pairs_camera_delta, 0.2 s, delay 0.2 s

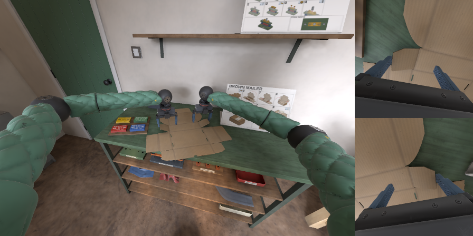R 175 13 865, -3 82 58, 98 -8 16, 110. L -69 41 827, 2 81 59, 98 -13 14, 110. Base. Head 3 35. Camera 562, 0 -81 -58

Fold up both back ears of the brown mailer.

R: position x=-25 y=-13 z=-16 rotation rx=+0.0 ry=-0.5 rz=+0.6 grip=-20 | L: position x=+25 y=-20 z=-9 rotation rx=+0.3 ry=+0.7 rz=-1.0 grip=-20 | base forward=+0 left=+0 turn_left=+0.0 | head pan=-0.2 tilt=+0.0
